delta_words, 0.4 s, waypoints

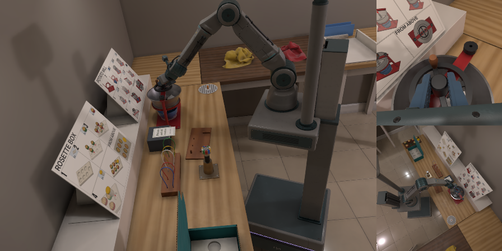R -244 765 1511, -51 60 61, 77 0 64, 24. Base. Camera 995, -7 58 81, 99 13 0

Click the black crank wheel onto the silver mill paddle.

R right 1 down 2 tipnear 1 tipright 1 close 24 B500500500
